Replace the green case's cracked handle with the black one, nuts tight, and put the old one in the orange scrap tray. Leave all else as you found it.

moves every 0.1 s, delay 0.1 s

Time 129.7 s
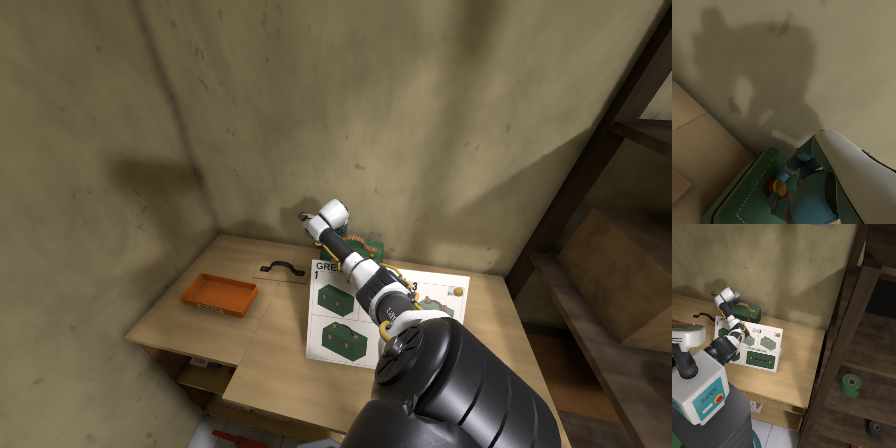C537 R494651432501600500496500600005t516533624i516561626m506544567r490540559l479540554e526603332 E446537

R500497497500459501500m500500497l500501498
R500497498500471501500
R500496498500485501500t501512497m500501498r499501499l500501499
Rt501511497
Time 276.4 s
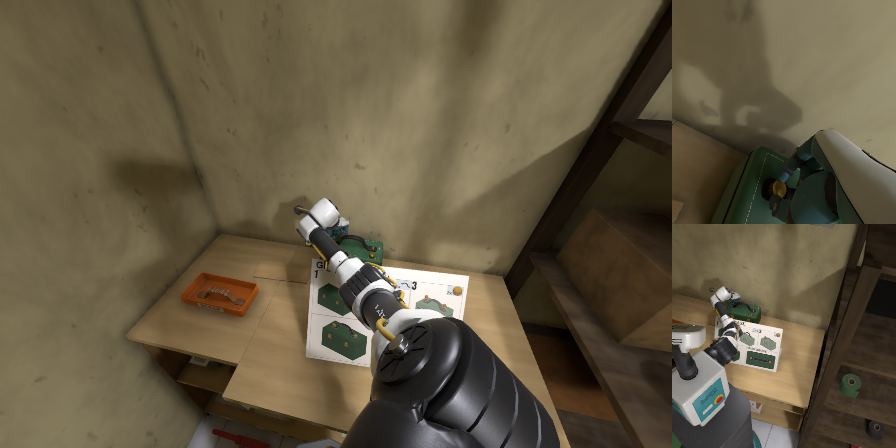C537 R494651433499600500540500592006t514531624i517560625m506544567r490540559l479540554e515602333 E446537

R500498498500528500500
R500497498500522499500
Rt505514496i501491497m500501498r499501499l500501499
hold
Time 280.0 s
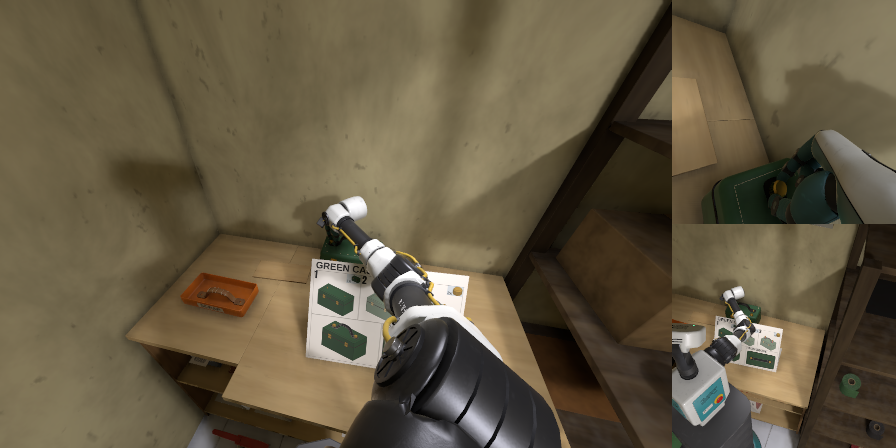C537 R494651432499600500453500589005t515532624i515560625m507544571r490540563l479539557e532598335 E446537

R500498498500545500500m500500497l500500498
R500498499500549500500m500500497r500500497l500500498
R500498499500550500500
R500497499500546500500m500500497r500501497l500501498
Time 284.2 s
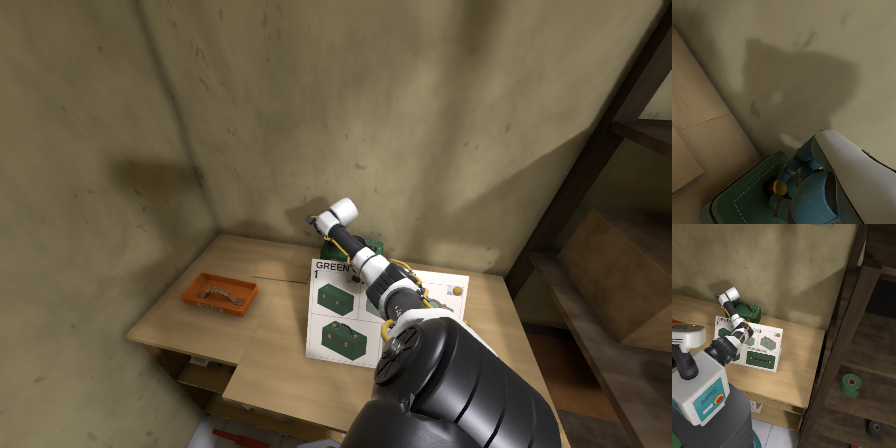C537 R494651432499600500486500599006t514532624i515561625m507544568r490540560l479540555e528602333 E446537

R500498499500546500500t503513496i502487495m500500497r500501498l500501498
R500498498500539499500t503514496m500500497r500501498l500501498
R500498498500533499500
R500497498500528499500m500501498l500501499
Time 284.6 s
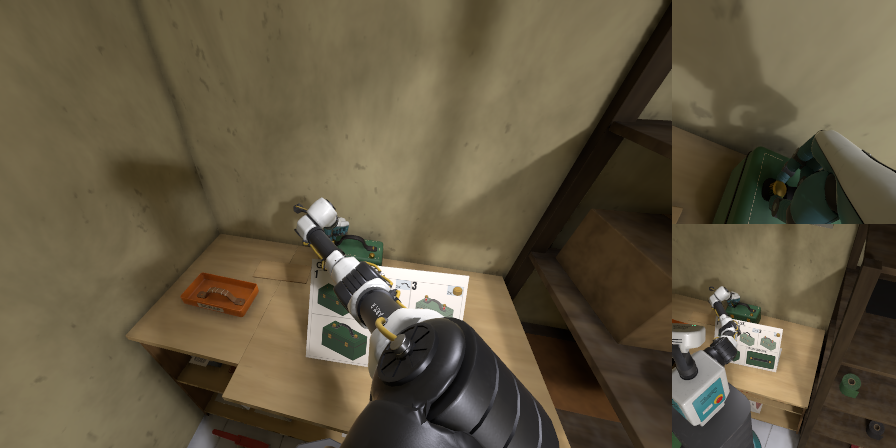C537 R494651433499600500546500589006t514531624i516560625m507544565r490541557l478541552e511600333 E446537

R500497498500518500500r499501499
hold
hold
Rt505514496i502489497r500501500
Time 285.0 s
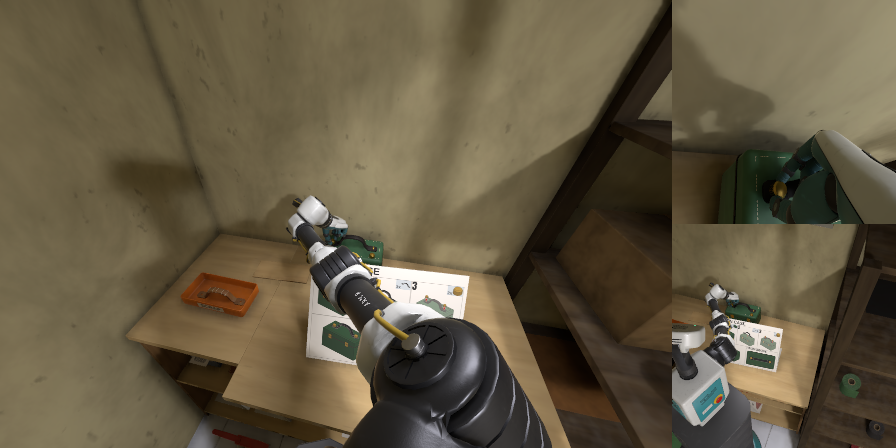C537 R495651433500600500568500574006t513531624i516559625m507545563r490542556l478542551e501592336 E446537

Rt502507499i500495499
R500497498500498500500t500499500i499500500r500499500
R500498498500488500500t500498500i500502500r500499500
R500498498500478500500t500496500i500504500
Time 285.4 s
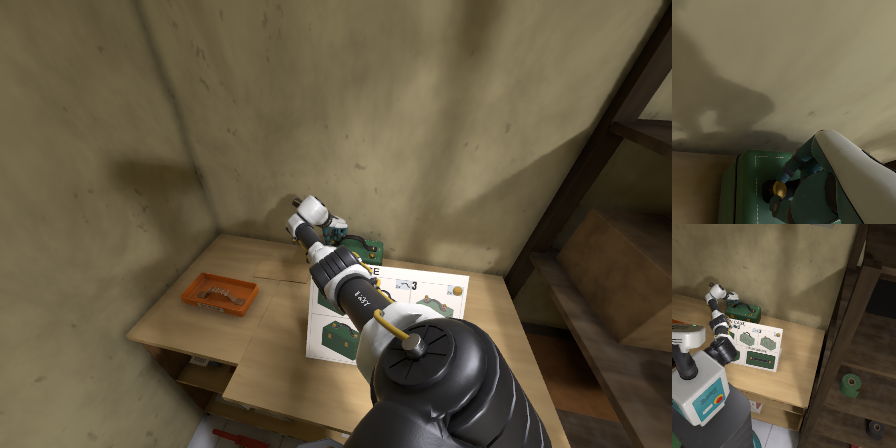C537 R494651433500600500567500574008t513531624i515560625m507545563r490542556l478542551e500592336 E446537

R501498497500471500500
R501497497500466500500
R501498497500458500500t501499500i500502500m500498503r500500503l501498502
R500498498500452501500t502499500i500502500m500499503r500499504l501498503
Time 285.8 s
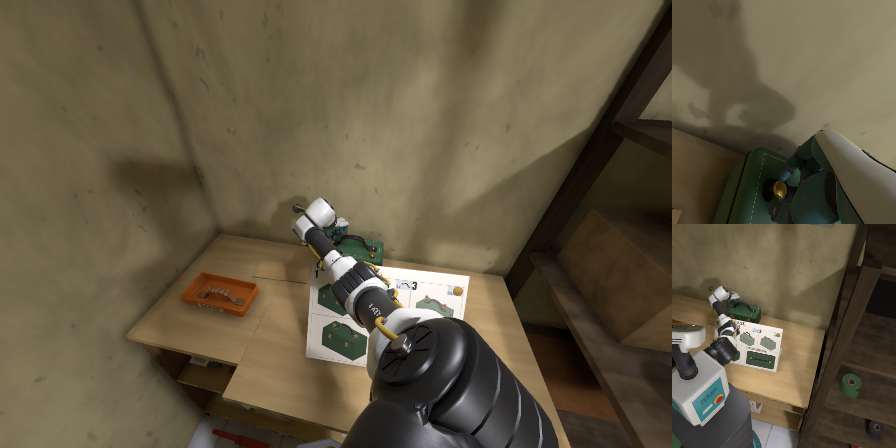C537 R494651433500600500538500593013t513527624i516564625m507545563r490542556l478542551e513601333 E446537

R500497498500449501500m500499508l500498506
R500497498500452501500i499502500m499501505r500499506l500499504
R500497498501456501500m499500503
R500497499501462501500m500500502r500500504l501500502
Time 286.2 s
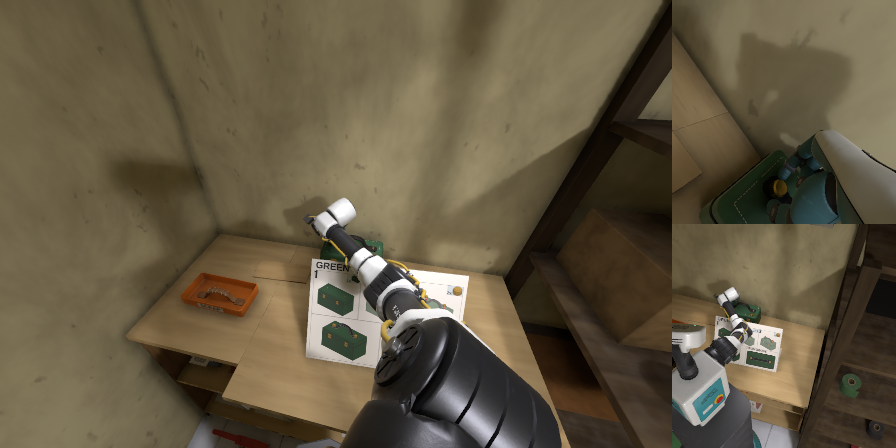C537 R494651432501600500474500597014t514526624i516566625m507544569r490540561l478539556e529601333 E446537

R500497499500475501500m500500502r500500502
R500497499500489501500m500500502r500500502
Rm500500502l500500502
Rm500500502
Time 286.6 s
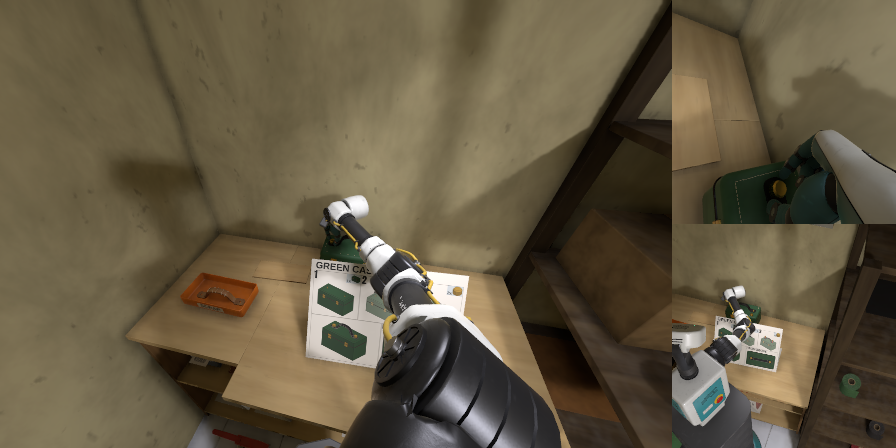C537 R494651432500600500441500581015t515526624i515568625m506544571r490540565l479539558e532596336 E446537

Rm500500502
Rt500510500i501490500m500500502
Rt501504499i501495499m500500501r500500499l500500499
Rt500504500i500496500r500500499l501500500
R500498498500501500500i500497499
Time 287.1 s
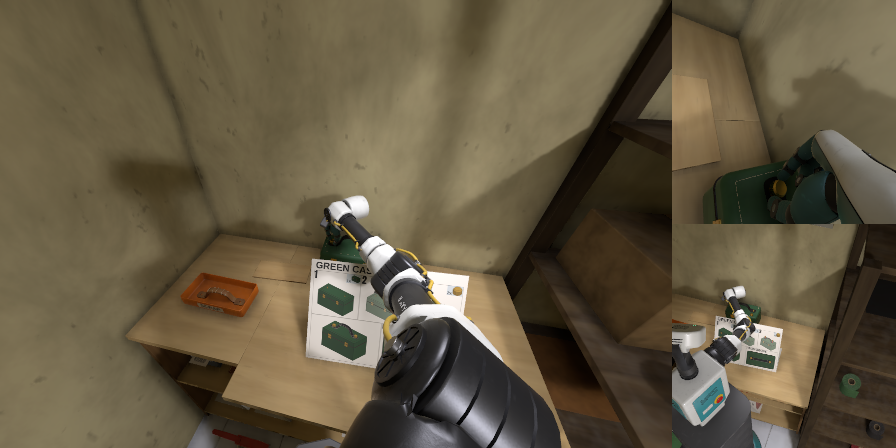C537 R494651432500600500442500581007t515531625i515562626m506544574r490540566l478539560e532596336 E446537

Rt501507498i501492498m500500499l500500499
Rt501513496i502487496m500500497r500500497l500500497
R500498498500508500500t502515495i503485495
R500497498500522500500m500500497r500500497l501501497
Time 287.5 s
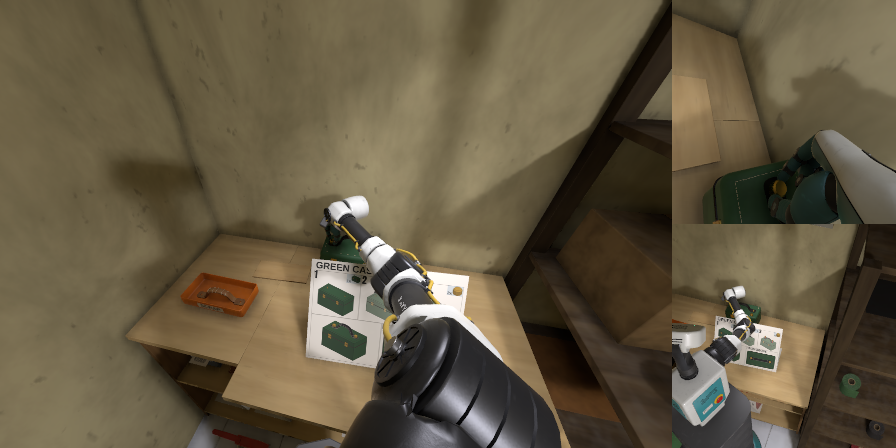C537 R494651432500600500442500582006t515532624i516561625m507544573r490540565l479539558e532597336 E446537

R500497498500534500500i502486496m500500497r500500497l501501498
R500497498500542499500m500500497l501501498
R500498498500547499500t502513496m500500497r500500497l500500498
R500498498500550499500
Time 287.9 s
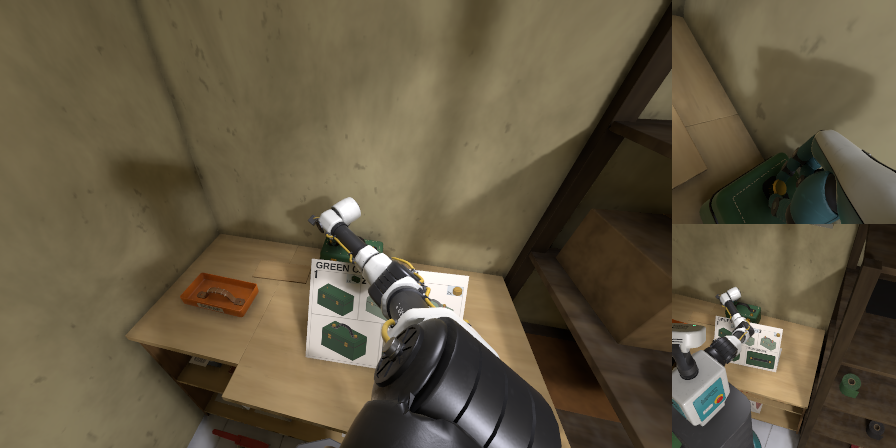C537 R494651432499600500477500597005t515532624i516561625m507544569r490540561l479540555e529601333 E446537

R500498498500550500500m500500497r500501497l500500498
R500497498500544499500
R500497499500537499500
R501497499500532499500t502514496i502487495m500500497r500501498l500501499
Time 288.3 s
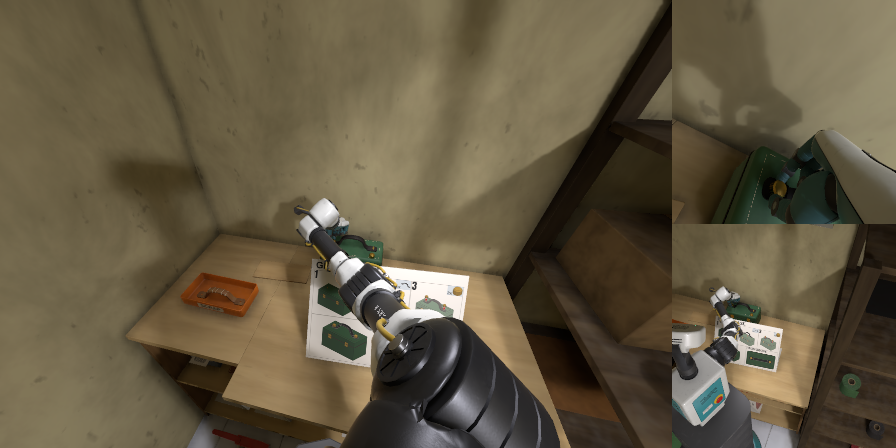C537 R494651433499600500540500592006t515532624i516560625m507544566r490541558l479540553e513601333 E446537

R501497498500524500500
R500497497500513500500
Ri502489496m500501499r499501499l500501499
hold
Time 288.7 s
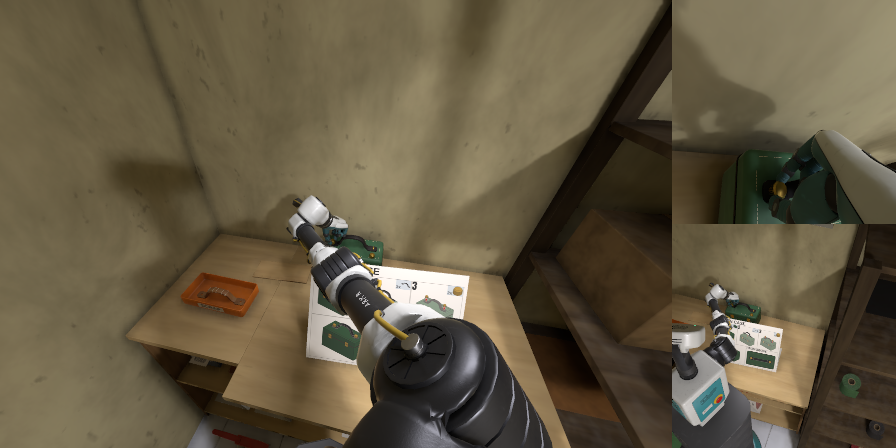C537 R495651433499600500567500574006t514531624i516559625m507544563r490542556l478541552e501593336 E446537

hold
Rt502508498i500494498
R500497498500498500500t500499500i499500500m500499500r501500500l500499501
R500497498500489500500t500497500i500502500
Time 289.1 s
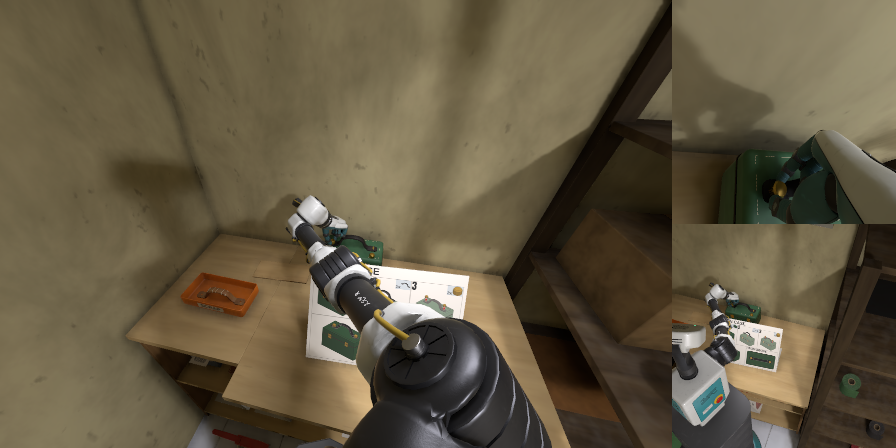C537 R494651433499600500568500573006t514531624i516560625m507545563r490542556l478542551e500592336 E446537

R501497498500478500500t500495500i500503500
R502498497500472500500i500503500
R502498497500465500500
R500498497500458500500i500503500m500500502r500499504l501499503
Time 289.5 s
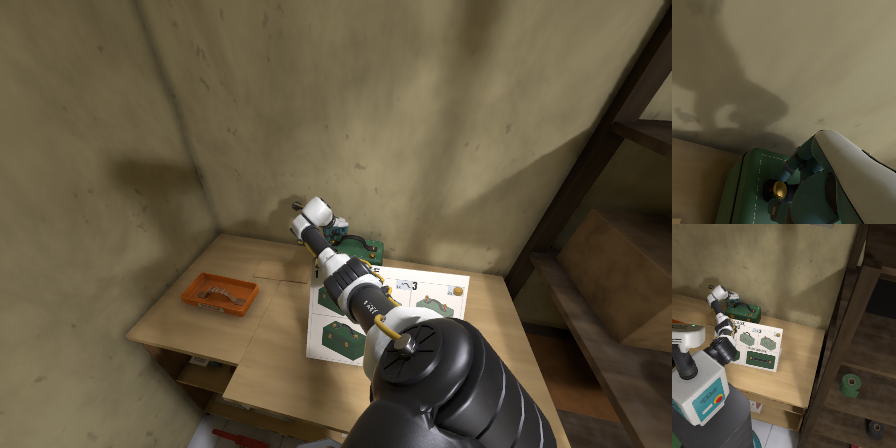C537 R494651433500600500549500587012t514527624i516563625m507544563r491542556l478541552e510599333 E446537

R500498498500452500500t501500500m500499508r499499503
R500497498500450501500i500502500m500499509r499498507
R500497498500451501500m499500508l501498503
R500497498501455501500i499501500m499500502r500500503l501498503
